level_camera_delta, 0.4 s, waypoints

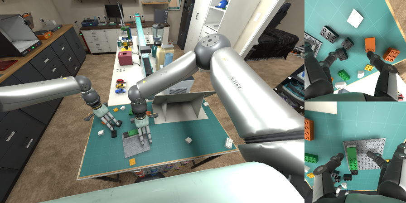R -59 600 290, 1 100 -1, 30 -1 -95, 58, tips 0 -39 145, 23 101 131, 0 37 146, -23 95 136. L -313 616 362, 5 100 -4, -78 6 62, 60, tips 0 40 145, 23 -102 129, 0 -38 146, -23 -102 129. Base. Camera 696, 0 76 65, 100 0 0

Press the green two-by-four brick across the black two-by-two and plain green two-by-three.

R623469491500501500501t500499500i500502498m500500500r500507494 L614510575498449495501t500501500i500500500m500500500r500500500 B500500500
